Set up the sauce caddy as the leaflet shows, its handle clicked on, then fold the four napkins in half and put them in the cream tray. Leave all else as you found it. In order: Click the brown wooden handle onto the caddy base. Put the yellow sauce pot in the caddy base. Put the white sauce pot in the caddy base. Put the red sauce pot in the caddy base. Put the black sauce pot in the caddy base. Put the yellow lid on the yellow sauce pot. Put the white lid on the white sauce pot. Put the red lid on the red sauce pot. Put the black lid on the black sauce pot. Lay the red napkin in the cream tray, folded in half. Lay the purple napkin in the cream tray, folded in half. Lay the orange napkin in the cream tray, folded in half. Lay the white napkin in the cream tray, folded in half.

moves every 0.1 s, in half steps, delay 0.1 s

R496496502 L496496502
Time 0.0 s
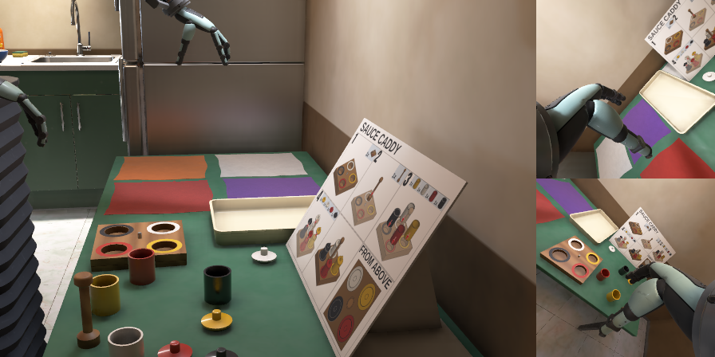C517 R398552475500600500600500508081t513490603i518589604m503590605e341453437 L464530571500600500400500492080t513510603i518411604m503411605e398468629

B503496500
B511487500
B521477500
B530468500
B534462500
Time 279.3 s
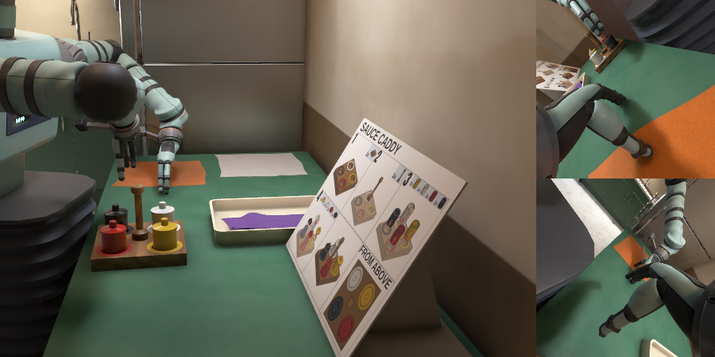C517 R422589560500600501494499600081t513489603i518589604m503589605e439531466 L433615613493600493485506599080t514510602i518413605m503410605e385539679

L504500463
L504500463
L503500461
L503500461
L504500463
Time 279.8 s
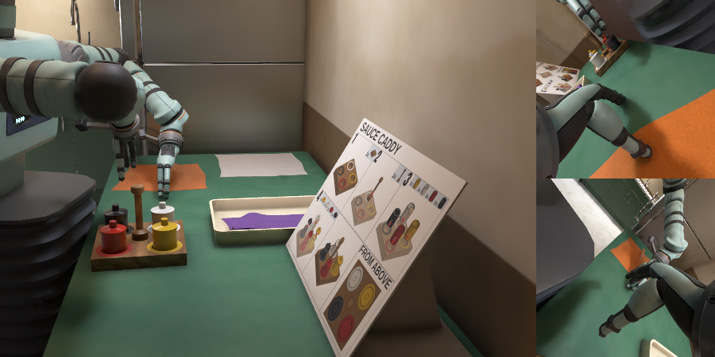C517 R422589560500600501494499600081t513489603i518589604m503589605e439531466 L434615602493600493485506599080t513510602i518413605m503410605e390545677

L504500463
L503500461
L503500461
L506500462
L504500463
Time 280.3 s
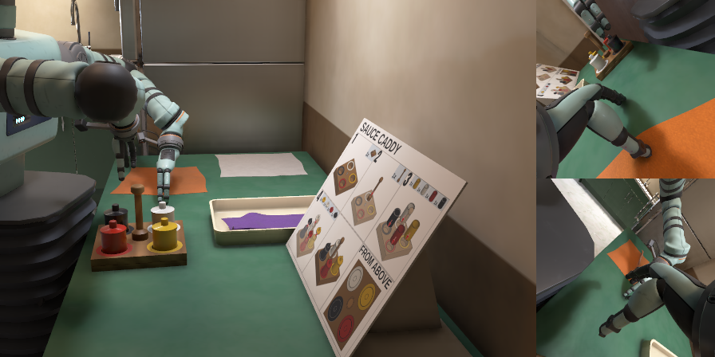C517 R422589560500600501494499600081t513489603i518589604m503589605e439531466 L436615593493600493485506599080t513510602i518413605m503410605e395552675

L504500463
L504500463
L503500461
L504500463
L504500467
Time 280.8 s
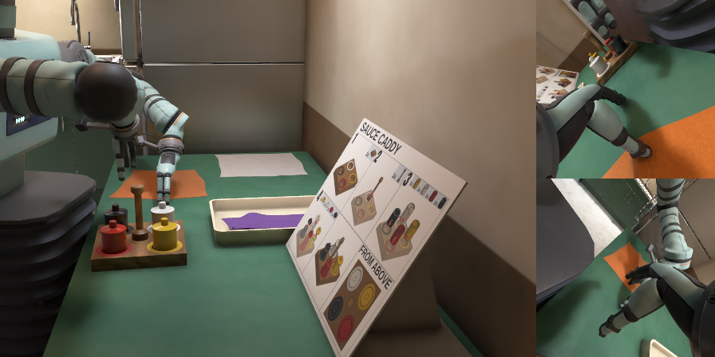C517 R422589560500600501494499600081t513489603i518589604m503589605e439531466 L438615584493600493485506599080t513510602i518413605m503410605e401560671

L502500472
L501500475
L499500480
L498500487
L498500492
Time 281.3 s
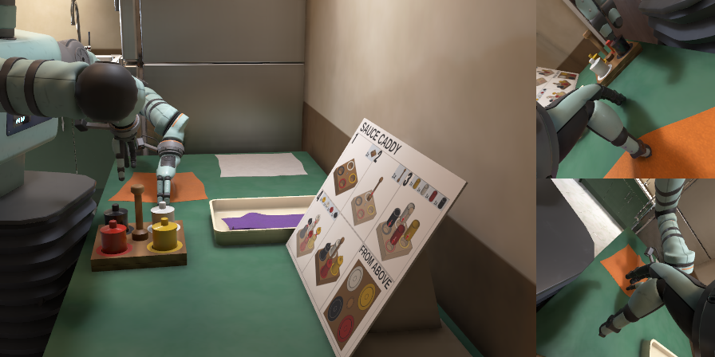C517 R422589560500600501494499600081t513489603i518589604m503589605e439531466 L438615579493600493485506599080t512510602i518413605m503410605e404563668

hold
hold
hold
Lt500496501
hold
hold
hold
hold
Lt501496501
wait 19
Lt501496500
hold
hold
hold
L498500496t501497501
hold
hold
L501492502
L503482507
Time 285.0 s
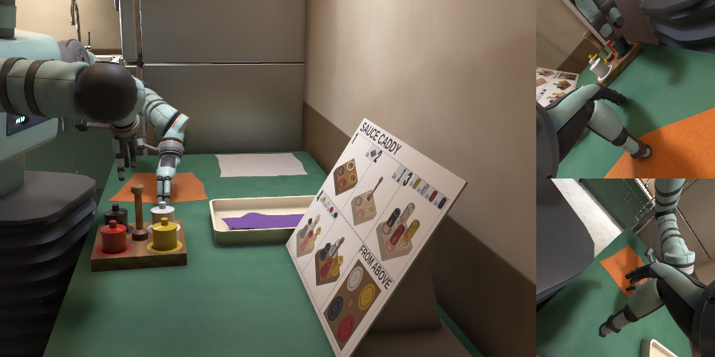C517 R422589559500600501494499600081t513489603i518589604m503589605e439531466 L438615579493599493485506599080t513508603i518413605m503410605e404563668

L508472512t500500501
L510466522t499503500
L510470540
L507478556
L505488571t500501500
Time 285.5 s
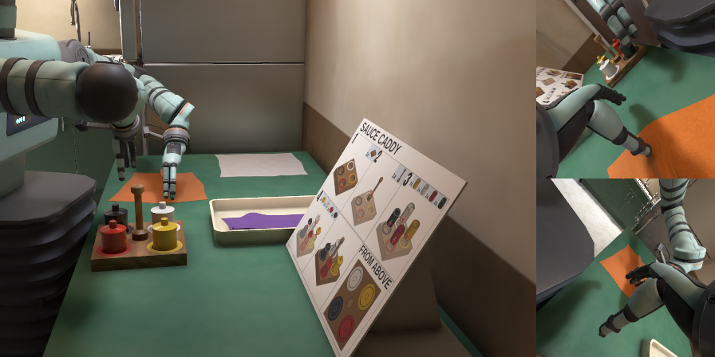C517 R422589559500600501494499600081t513489603i518589604m503589605e439531466 L442608591493599492485507599080t513510603i518413605m503410605e401552673

L506496582
L506498586
L506498586
L506498586
L506500582
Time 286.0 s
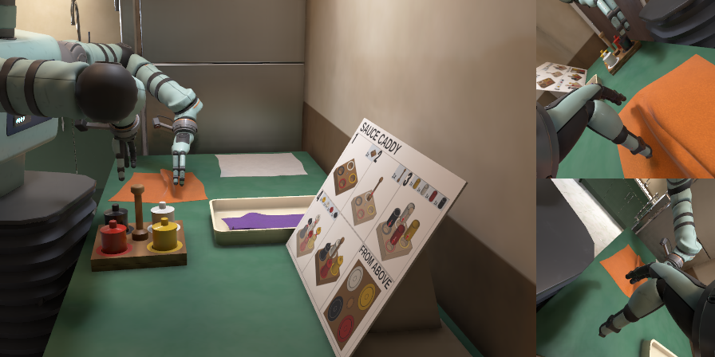C517 R422589560500600501494499600081t513489603i518589604m503589605e439531466 L444608613494599491485508599080t513510603i518413605m503410605e391538678

L502508565
L499518549
L498524532
L498522519
L498516510
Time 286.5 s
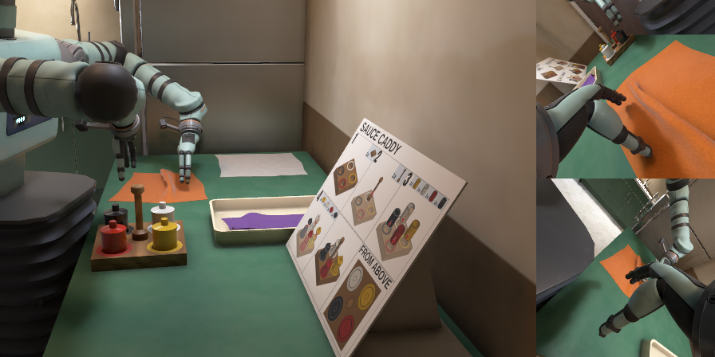C517 R422589560500600501494499600081t513489603i518589604m503589605e439531466 L445613625493599492485507599080t513510603i518413605m503410605e387540678

L497512504
L496508502
L496504502
hold
hold
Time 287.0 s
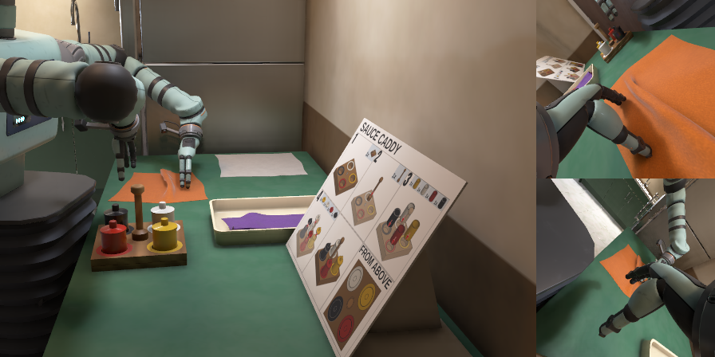C517 R422589559500600501494499600081t513489603i518589604m503589605e439531466 L445615626493600493485506599080t513510603i518413605m503410605e387541678

Lt500501500
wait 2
L502502499
L506502499t500502499
L510500498
L515500495
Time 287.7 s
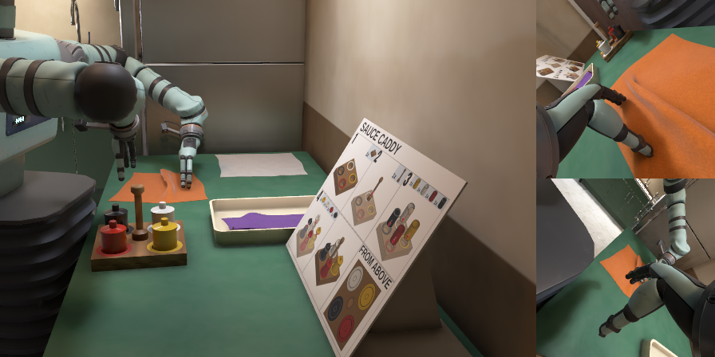C517 R422589559500600501494499600081t513489603i518589604m503589605e439531466 L446615626493600493485506599080t516511603i518413605m503410605e388542678

L522500494
L525498492t495498500
L527498492t494497501
L526498490t494496501
L524498491
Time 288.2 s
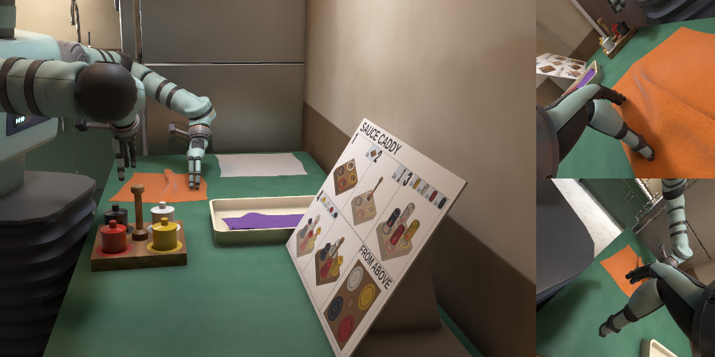C517 R422589560500600501494499600081t513489603i518589604m503589605e439531466 L453616624493599493485506599080t514514602i518413605m503410605e393547676

L524498491t495495501
L522498490
R499498498 L518498491t496494502
L512500492t497494502
L506500495
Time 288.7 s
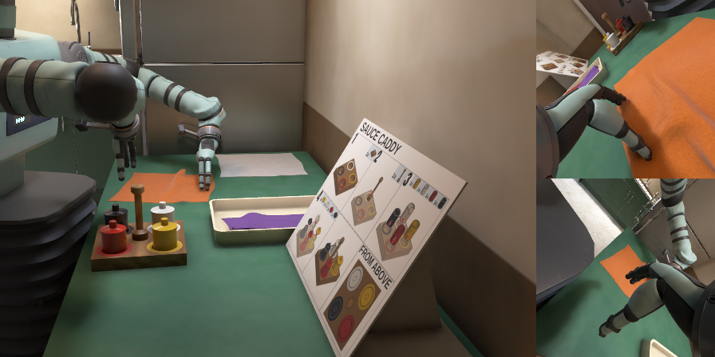C517 R422589559500600501494499600081t513489603i518589604m503589605e439531466 L459615622493599492485506599080t512512602i518413605m503410605e397551675

L503498496t497493501
hold
Lt497493501
hold
Lt498495501
hold
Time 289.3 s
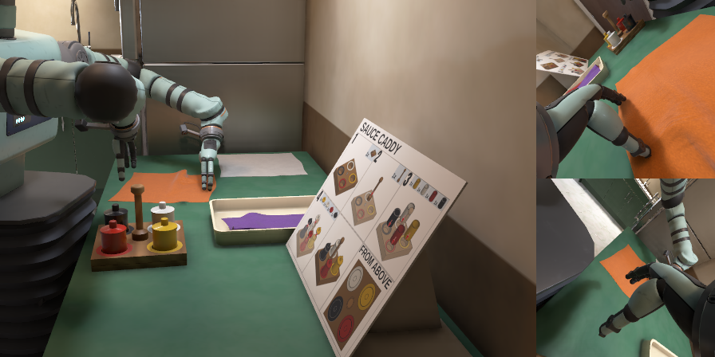C517 R422589559500600501494499600081t513489603i518589604m503589605e439531466 L459615622493600493485506599080t512510603i518413605m503410605e398551675

hold
Lt499496501
hold
hold
Lt499496501
Lt500496501
Lt500495501
hold
Lt500494501
hold
L498500496t500495501
hold
Lt500496501
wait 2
Lt500496500
Lt500497499
hold
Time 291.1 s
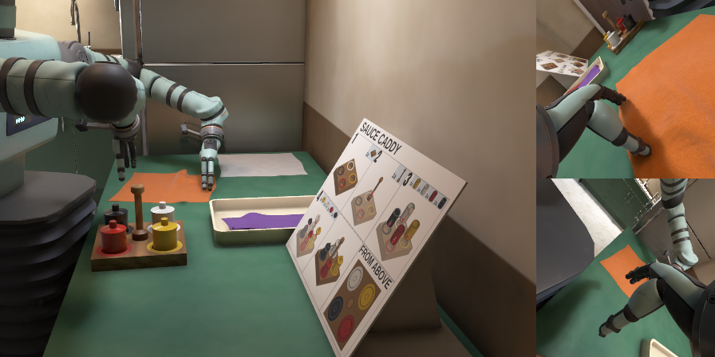C517 R422589559500600501494499600081t513489603i518589604m503589605e439531466 L459615622493600493485506599080t513508603i518413605m503410605e398551675

hold
hold
L501500497
L505500497
L508500498
L508500498
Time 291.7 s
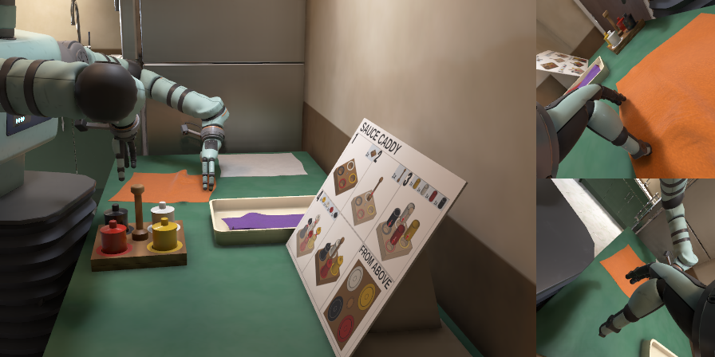C517 R422589559500600501494499600081t513489603i518589604m503589605e439531466 L461615622493600493485506599080t516508602i518413605m503410605e399552674

L508500498
L508500498t495498501
hold
Lt493498500
L500500500t492497500
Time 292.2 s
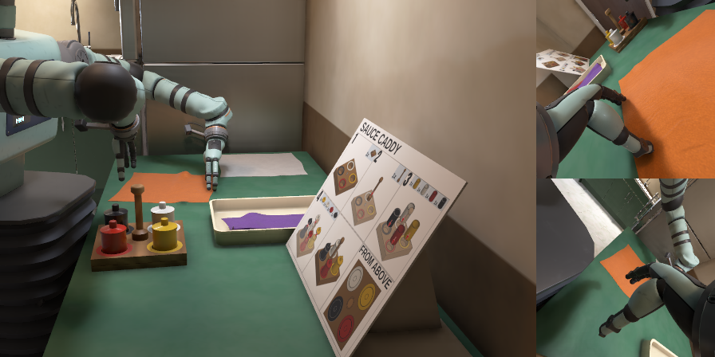C517 R422589559500600501494499600081t513489603i518589604m503589605e439531466 L462615622493600493485506599080t517508602i518413605m503410605e400553673

Lt492497500
Lt492497500
Lt492497500
Lt492497500
Lt492498500
Lt492498500
hold
hold
hold
Lt493498500
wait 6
Lt493497500
hold
hold
hold
hold
hold
Lt493498499
hold
Lt494498500
Lt495498500
hold
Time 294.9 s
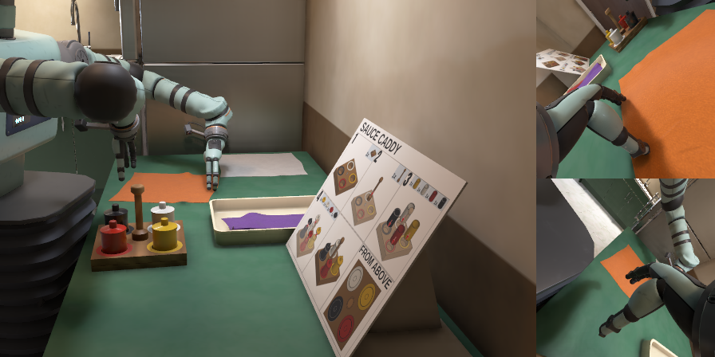C517 R422589559500600501494499600081t513489603i518589604m503589605e439531466 L462615622493600493485506599080t512507603i518413605m503410605e400552674

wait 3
Lt496498499
hold
Lt496499500
hold
hold
Lt496498500
hold
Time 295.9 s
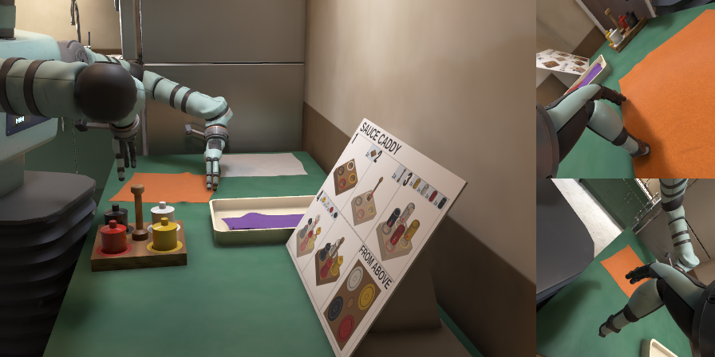C517 R422589559500600501494499600081t513489603i518589604m503589605e439531466 L463615622493600493485506599080t512507603i518413605m503410605e400553673

Lt497498500
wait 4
Lt497499500
hold
hold
Lt498499500
hold
hold
hold
R497500508 L497498499
R495502518
R493502528500502500500 L499494498
R491504537500504500500 L498490496t499499500
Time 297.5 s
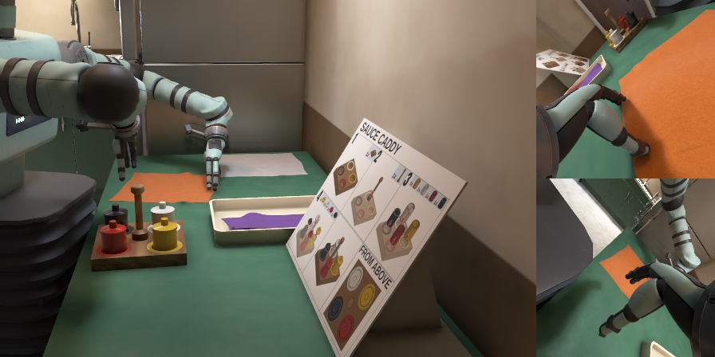C517 R421590562500600501494499600081t513489603i518589604m503589605e440532470 L463615622493599493485506599080t512507603i518413605m503410605e400552674

R488508550500506500500 L498488496t501502501
R487510557500506500500 L496486497t502504501
R486512564500506500500 L496484495
R487516566501506497500 L494484492500502500500t501502500
R487522566501506497500 L493486486501504497500
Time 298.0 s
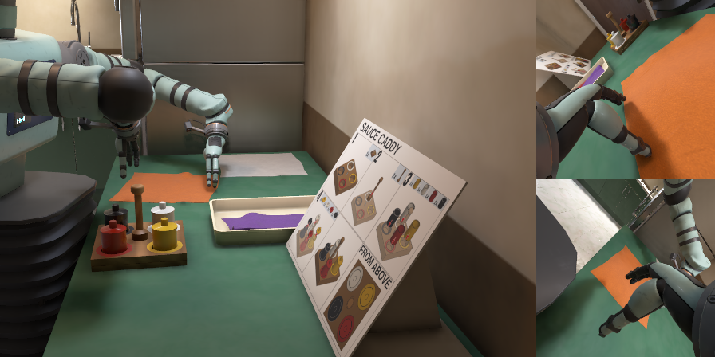C517 R419594580500600500500500600081t513489603i518589604m503589605e442536488 L462612621493599492486507599080t513510603i518413605m503410605e400550674

R487526566502506499500 L490488478503506496500
R488530563502506499500 L487490473505508496500
R489534561 L485492468505508496500
R489534556502504499500 L482494467505508496500
R489532552 L483494468505508496500
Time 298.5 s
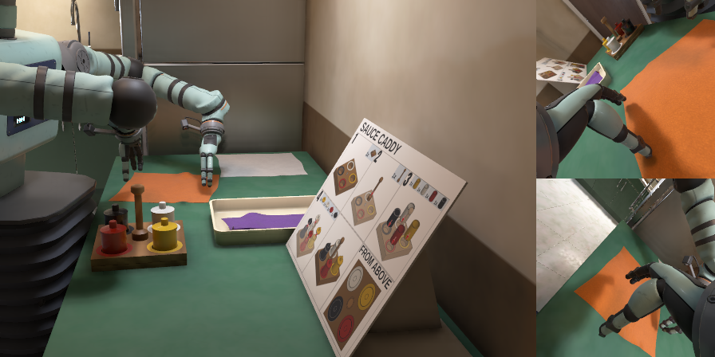C517 R416604598500600499504501600081t513489603i518589604m503589605e438544506 L459611614497600497493503600080t513510603i518413605m503410605e401549674

R492528544504504498500 L485494474504508494500
R493522537 L488494479503506496500
R495516527 L492496484501504497500
R497510517 L494496487
R497504508 L495496494500502500500
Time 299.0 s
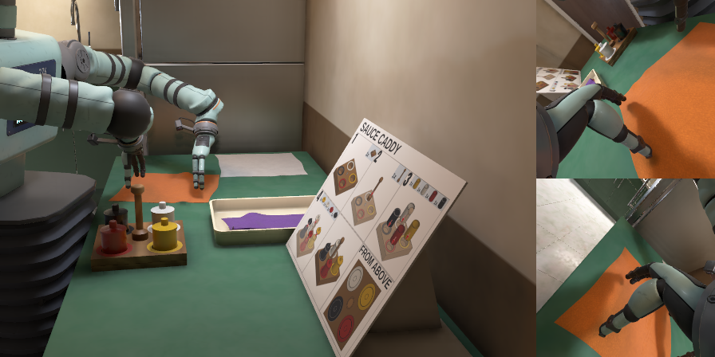C517 R415610607500600500506500600081t513489603i518589604m503589605e434549515 L457610609500600499498501600080t513510603i518413605m503410605e401550674

R496498502500502500500
hold
hold
hold
B499505500
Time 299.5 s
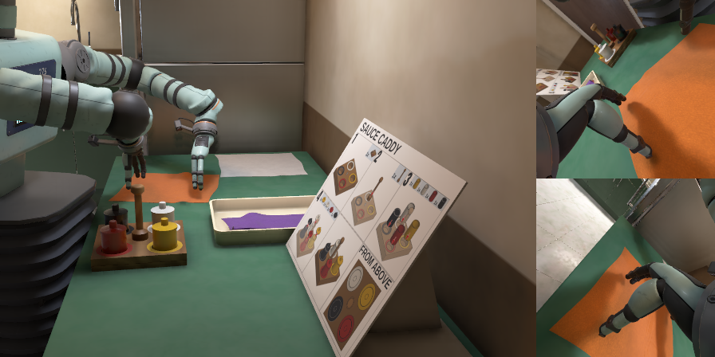C517 R415610608500600500507500600081t513489603i518589604m503589605e433550515 L457610609500600499499501600080t513510603i518413605m503410605e401550674

B497516500
B495525500
L497500508 B495526500
B497516500
hold
